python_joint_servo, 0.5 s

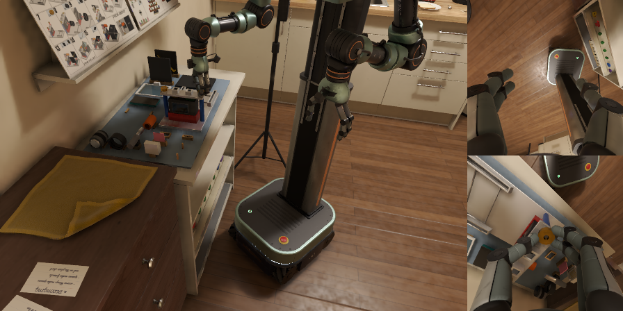R joints -19 11 116 11 -96 -73, 312 -280 163, 0 0 -100, 20 98 0, 18, tips 0 -18 145, 12 18 146, -12 16 146. L joints -28 8 139 7 -110 96, 252 252 254, 0 0 -100, 0 -100 0, 100, tips 0 60 146, 12 -58 147, -12 -58 147. Torso joints 932. Base. Camera 991 671 789, -52 -57 -63, -75 66 2
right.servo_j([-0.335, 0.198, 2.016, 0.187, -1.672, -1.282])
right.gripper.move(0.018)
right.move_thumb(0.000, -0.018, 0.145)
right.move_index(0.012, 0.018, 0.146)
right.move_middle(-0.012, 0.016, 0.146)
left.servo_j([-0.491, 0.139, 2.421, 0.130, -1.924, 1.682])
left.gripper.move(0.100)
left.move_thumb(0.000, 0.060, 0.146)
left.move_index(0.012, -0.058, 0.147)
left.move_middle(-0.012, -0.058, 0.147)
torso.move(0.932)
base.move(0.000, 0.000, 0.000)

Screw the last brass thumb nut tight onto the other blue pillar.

right.servo_j([-0.339, 0.185, 2.019, 0.174, -1.674, -0.126])
right.gripper.move(0.003)
right.move_thumb(0.000, -0.005, 0.140)
right.move_index(0.012, 0.008, 0.143)
right.move_middle(-0.012, 0.006, 0.143)
left.servo_j([-0.491, 0.141, 2.421, 0.132, -1.924, 1.683])
left.move_thumb(0.000, 0.059, 0.145)
